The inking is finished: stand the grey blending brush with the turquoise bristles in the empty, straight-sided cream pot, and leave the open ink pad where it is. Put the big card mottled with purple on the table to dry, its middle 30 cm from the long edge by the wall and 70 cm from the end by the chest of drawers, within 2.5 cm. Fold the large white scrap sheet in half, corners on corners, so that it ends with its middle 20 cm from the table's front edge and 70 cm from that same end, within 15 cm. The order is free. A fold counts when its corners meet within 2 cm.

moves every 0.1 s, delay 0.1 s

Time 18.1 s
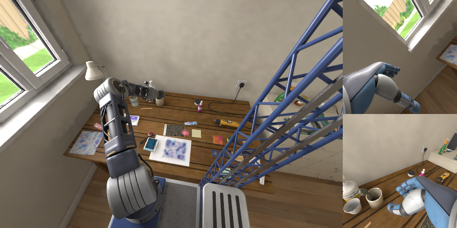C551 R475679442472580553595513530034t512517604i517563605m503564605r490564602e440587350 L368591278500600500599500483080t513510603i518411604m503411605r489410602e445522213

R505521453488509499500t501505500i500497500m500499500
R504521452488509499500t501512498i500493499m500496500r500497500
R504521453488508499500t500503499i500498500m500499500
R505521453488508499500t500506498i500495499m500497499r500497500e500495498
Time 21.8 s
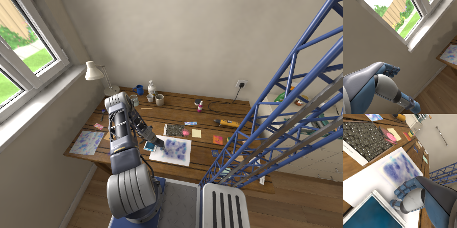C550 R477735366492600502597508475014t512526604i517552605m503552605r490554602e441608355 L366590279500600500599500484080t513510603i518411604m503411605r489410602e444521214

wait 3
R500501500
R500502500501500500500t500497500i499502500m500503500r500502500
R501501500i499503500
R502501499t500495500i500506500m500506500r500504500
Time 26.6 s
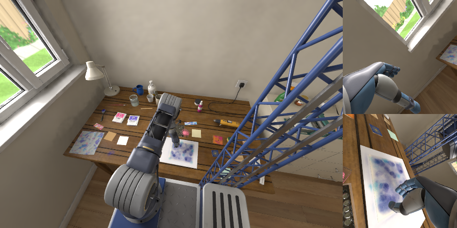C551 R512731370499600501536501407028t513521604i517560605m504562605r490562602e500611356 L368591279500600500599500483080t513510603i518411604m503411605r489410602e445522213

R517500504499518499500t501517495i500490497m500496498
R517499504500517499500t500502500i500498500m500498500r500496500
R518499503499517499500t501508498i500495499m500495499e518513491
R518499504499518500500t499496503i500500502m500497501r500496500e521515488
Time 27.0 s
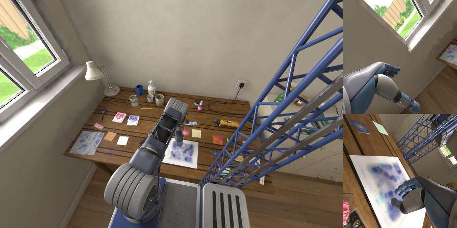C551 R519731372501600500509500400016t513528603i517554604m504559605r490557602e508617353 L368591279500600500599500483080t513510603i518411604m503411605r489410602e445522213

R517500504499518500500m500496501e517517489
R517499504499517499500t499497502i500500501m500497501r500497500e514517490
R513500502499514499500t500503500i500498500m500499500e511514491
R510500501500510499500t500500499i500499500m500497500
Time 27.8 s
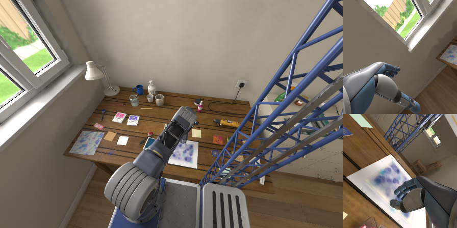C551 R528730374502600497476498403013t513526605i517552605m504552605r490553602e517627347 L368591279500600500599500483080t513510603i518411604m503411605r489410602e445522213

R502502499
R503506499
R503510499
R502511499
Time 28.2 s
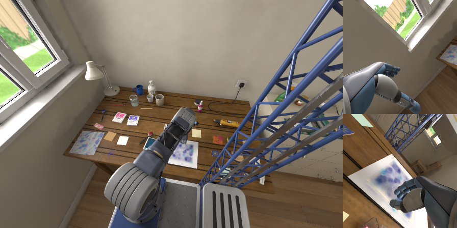C551 R529732374502600497476498403014t512526605i517552605m504552605r490553602e517628347 L368591279500600500599500483080t513510603i518411604m503411605r489410602e445522213

R502511499e500515495
R501509499e501514495
R501506499
R500505499t500497500i500503500m500503500r500502500
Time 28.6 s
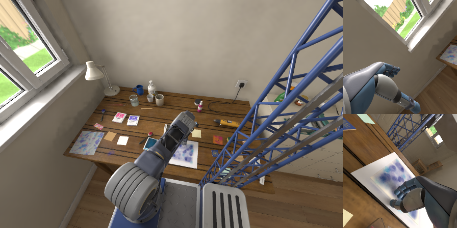C551 R529736374502600497476498403013t513526605i517552605m504552605r490553602e517635345 L368591279500600500599500483080t513510603i518411604m503411605r489410602e445522213

R500505498m500504500
R499505496t500493500i500505500m499506500r500505500
R499504495t500492500i500506500m499507500
R499504494t500489500i500509500m499509500r500505500
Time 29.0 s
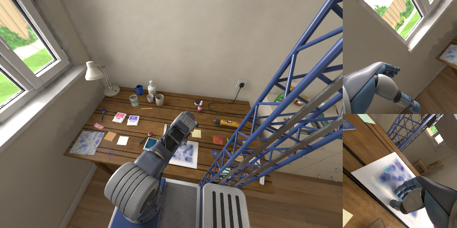C551 R529737374502600498476498403019t513524604i517555605m503556604r490557602e517635345 L368591279500600500599500483080t513510603i518411604m503411605r489410602e445522213

R499504494t500489501i501509501m500508501
R499504495t500487501i501511501m500509501r500505500
R499503495t500487501i501510501m500508501
R500504495t500485501i500512500m500510501r500505500
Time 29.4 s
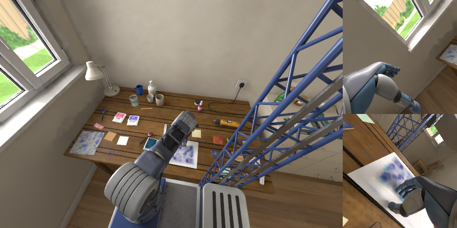C551 R529737372502600498477498403033t513518604i518563605m503564605r490563602e518633345 L368591279500600500599500483080t513510603i518411604m503411605r489410602e445522213

R500504495t500486501i500510500m500508501
R499504496t500483500i500511499m500509500r500505500
R499504496t501484500i500502500m500507500
R499504496t501481499m500508500r500505500
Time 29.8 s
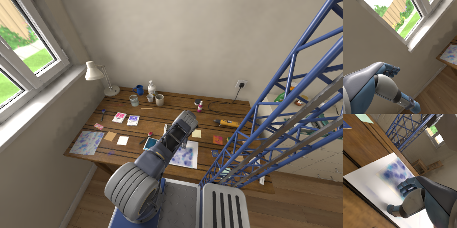C551 R528737371502600498476498403050t513511604i518574605m503573605r490568602e519631345 L368591279500600500599500483080t513510603i518411604m503411605r489410602e445522213

R500504496t501483499i500497501
R500504496t501483498i500501500m500506500r500505500
R499504497i500502500
R499503497t501486498i500505500m500507500r500505500
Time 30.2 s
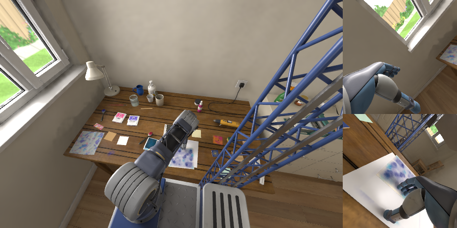C551 R528737369502600498477498403063t513499604i518572605m503577604r490573603e520630345 L368591279500600500599500483080t513510603i518411604m503411605r489410602e445522213

R499503496i500506500m500506501
R499503495t500500501i500508500m500508501r500505500
R499503495t499508502i500507500
R500503495t499507502i500507499m500508500r500506500
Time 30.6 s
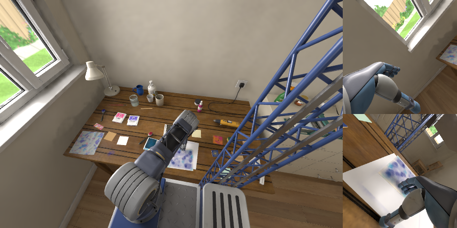C551 R528737368501600497477497403077t513491603i518580605m503582605r490578603e520630344 L368591279500600500599500483080t513510603i518411604m503411605r489410602e445522213

R500503495i500502500
R499503495t500500501i500502500m500507500r500505500
R499502495
R499502495t500499500i500503500m500506501r500505499
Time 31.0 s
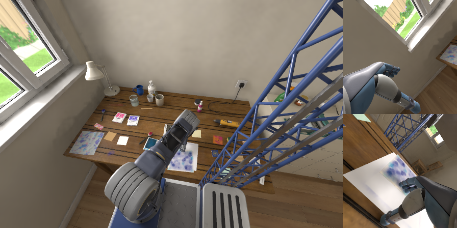C551 R527737367502600497477498403081t513492604i518585605m503590604r490584603e521629344 L368591279500600500599500483080t513510603i518411604m503411605r489410602e445522213

R499502495
R499502495m500502501
Rm500499500r500501500
Rt501502500m500497500
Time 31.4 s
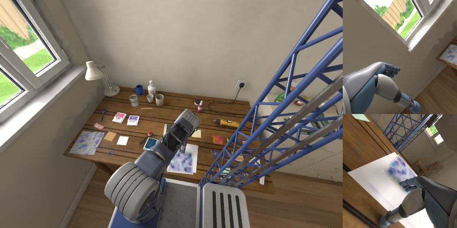C551 R527737366501600497476497403081t512490603i518587605m503593604r490588602e521628344 L368591279500600500599500483080t513510603i518411604m503411605r489410602e445522213

Rm500496501
Rm500495501
Rm500494502
R501499499m500493501
R501495499t500502500m500493501
R500491499m500494501
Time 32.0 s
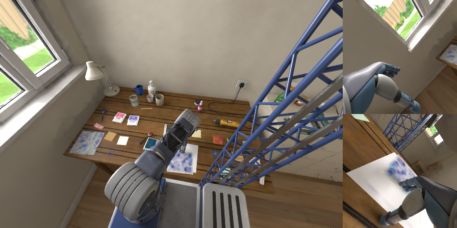C551 R527737365501600497476497403081t513492603i518587605m503590605r490588602e522628344 L368591279500600500599500483080t513510603i518411604m503411605r489410602e445522213

R499488497t500499501m500499500
R498489488m500501500
R497491478499499501500
R495494470498498501500
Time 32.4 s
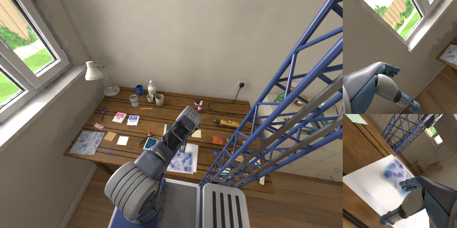C551 R526733363502600497477498403081t513492604i518587605m503586606r490588602e524621344 L368591279500600500599500483080t513510603i518411604m503411605r489410602e445522213

R493496465498498501500m500501500
R493496464498499501500
R493496464498499501500
R493497463498498501500
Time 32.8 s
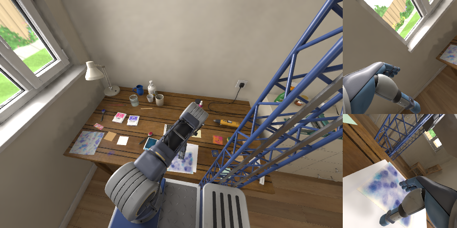C551 R523731347500600494479495402081t513492604i518587605m503587606r490588602e528612341 L368591279500600500599500483080t513510603i518411604m503411605r489410602e445522213

R493497463498498501500
R493496464497498501500
R493497464497498501500
R493497464498498501500
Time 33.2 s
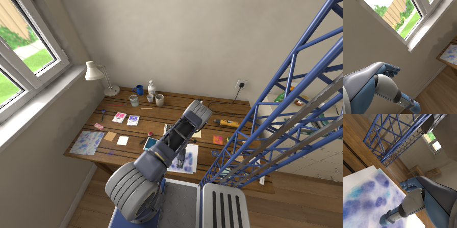C551 R520730333499600491482491402081t513492604i518587605m503587606r490588602e530608340 L368591279500600500599500483080t513510603i518411604m503411605r489410602e445522213

R493496465498499501500
R495497472498499501500
R497499481
R498499490
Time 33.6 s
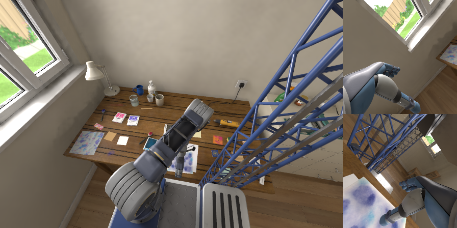C551 R517729317498599488485488402081t513492604i518587605m503587606r490588602e531606339 L368591279500600500599500483080t513510603i518411604m503411605r489410602e445522213

hold
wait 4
R500500499
hold
hold
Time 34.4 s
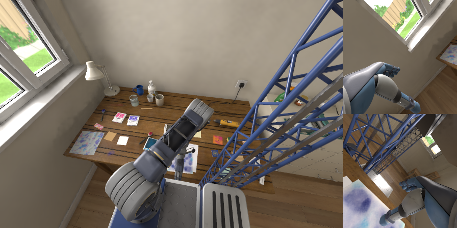C551 R516729316498599488485488402081t513492604i518587605m503587606r490588602e531606339 L368591279500600500599500483080t513510603i518411604m503411605r489410602e445522213

hold
Rm500499500
Rt499499500i498501500m500486498r500493501
Ri497501499m500463487r500473497
Rt500498500i496502499m501454467r501450477
Ri497503499m502468462r502456457
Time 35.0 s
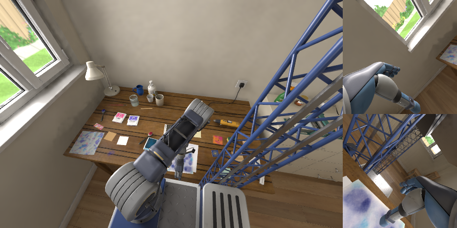C551 R516729316498599488485488402070t512491604i515586605m503559598r490569601e531606339 L368591279500600500599500483080t513510603i518411604m503411605r489410602e445522213

Rm501486472r501476461
Rm501497488r501495479
Rm500499495r501499494
Rm500500498r500500496
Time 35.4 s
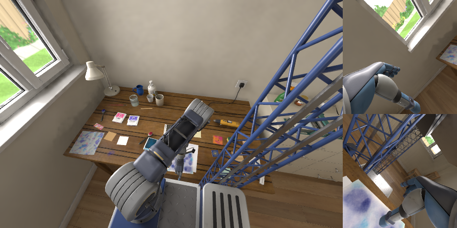C551 R516729316498599488485488402060t513490603i513588604m505537564r491533559e531606339 L368591279500600500599500483080t513510603i518411604m503411605r489410602e445522213

hold
hold
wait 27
R501500500t500502501i500499500
R501501500t500501501
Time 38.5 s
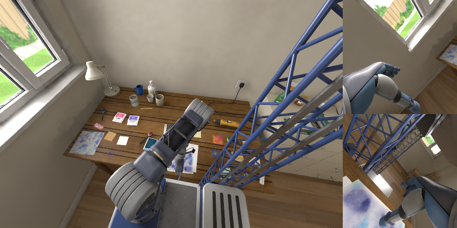C551 R516729316498599488485488402060t513490603i513588604m505537563r491533556e531606339 L368591279500600500599500483080t513510603i518411604m503411605r489410602e445522213

Rt500504501i500497501
R501502499
R501504500t500506501i500497500
R501504500t500505501m500500499r500500499
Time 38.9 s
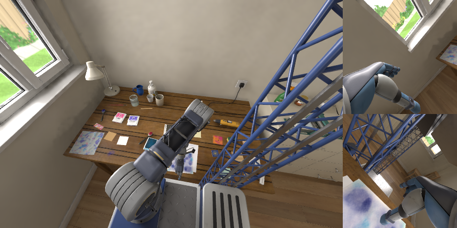C551 R516730316498599488485488402054t513494604i513584606m505537563r491533556e531607339 L368591279500600500599500483080t513510603i518411604m503411605r489410602e445522213

R500504500t499505500m501500500r501500500
R501504500t499504500i499501499m501500500
R501503500t500503500i499496499m500500501
R501503500t500504500m499500500
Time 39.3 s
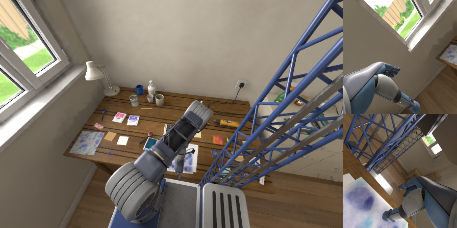C551 R517732316498599488485488402045t512500605i513577607m506537562r492533556e531609339 L368591279500600500599500483080t513510603i518411604m503411605r489410602e445522213

R500504500t500504500i500496498r499500500
R500504500i500496499
R501504500t500503500i500498500
R501505500t500503500i500497500
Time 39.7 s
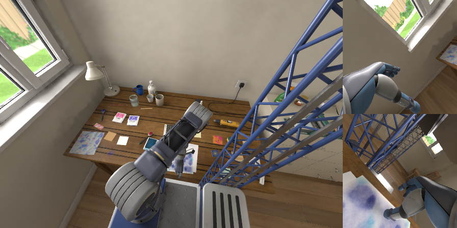C551 R516733316498599488485488402038t512504605i513572606m505537562r491533556e531611340 L368591279500600500599500483080t513510603i518411604m503411605r489410602e445522213

R501507499t500503500
R501506499t500503500
R500504499t500503500
R500503496501500500500i500497500
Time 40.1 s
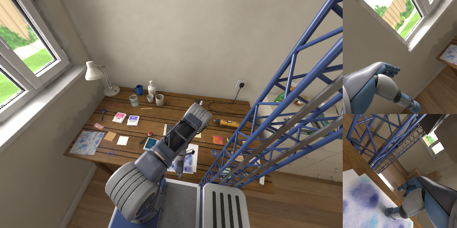C551 R517736316498599488485488402034t512506605i513570606m505537562r491533556e531613340 L368591279500600500599500483080t513510603i518411604m503411605r489410602e445522213

R499503492503500500500t501505500i501494500m500500498r500500498
R498504490507500499500t500502500i500499500m501500500r500501500
R497505489512500498500t501508500i500495500m500500499r500501499
R496506489515500498500t501501500i500499500m500500501r500500501
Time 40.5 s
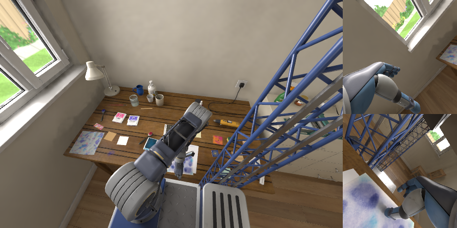C551 R516737314500600497485497401034t512505604i513566606m505537562r491534555e530611340 L368591279500600500599500483080t513510603i518411604m503411605r489410602e445522213

R496506489517500498500t500506500i500494499m500500499r501500500
R495505489517500499500i500502500m500500501r500500501
R494504489517500499500i500502500e438513534
R495504489517501499500t500506500e430526531
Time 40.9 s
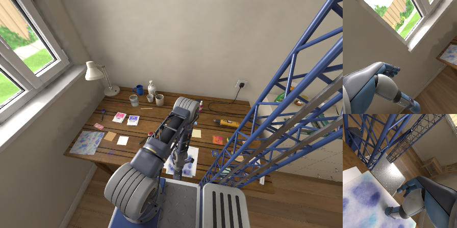C551 R514739311502597523485523404029t513509604i513563605m505537562r492534555e519609348 L368591279500600500599500483080t513510603i518411604m503411605r489410602e445522213

R497504491518501498500t500504500i500495500e442534519
R497503492518500498500t500507500i500491499m500500497r500500497e461535508
R498503492518500498500t500502500i500499500m501500500r501500500e478534501
R498504493517500498500t500507499i500496499m500500499r500500499
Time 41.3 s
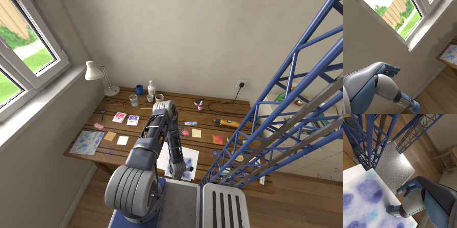C551 R512740307506586551485551415022t513513605i513559605m505537561r491534554e493626356 L368590279500600500599500483080t513510603i518411604m503411605r489410602e445522213

R498503494515500498500t500505500i500501500m500500502r500500501
R499501496510500499500t500501500i500499500
R500500499505500500500t500505500i500496500m500500499r500500499
R500499501t500502500i500501500m500500501r500500501
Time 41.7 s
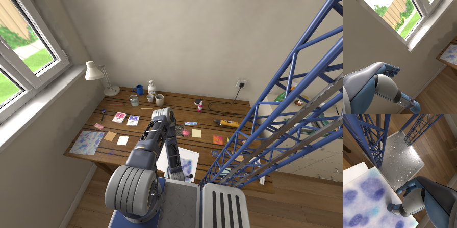C551 R512741306507577563486564424019t513516604i513559605m505536562r491534555e492634355 L368591279500600500599500483080t513510603i518411604m503411605r489410602e445522213

R500498501t500505500i500497500m500500499r500499500
R501497501500500500500t500504500m500500501r500500501
R501497502t500505500i500497500
R501498502t500504500i500496500
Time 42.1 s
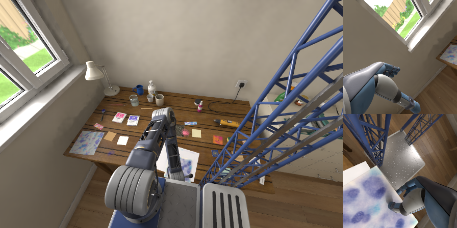C551 R512740307507576564486564425013t513521604i513556605m505536562r491534555e492634355 L368591279500600500599500483080t513510603i518411604m503411605r489410602e445522213

R501498502t500504500
R501497502t500504500i500496500
R501496502t500504500i500496500
R501496502t500504500i500496500
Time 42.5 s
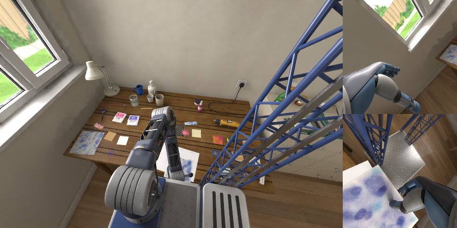C551 R512739308507576564486564425006t513525604i513552605m505536562r491534555e492632355 L368591279500600500599500483080t513510603i518411604m503411605r489410602e445522213

R501496502t499504500i500496500
R501497501t500504500i501496500
R501497501t500505500i501496500
Rt500505500i500496500
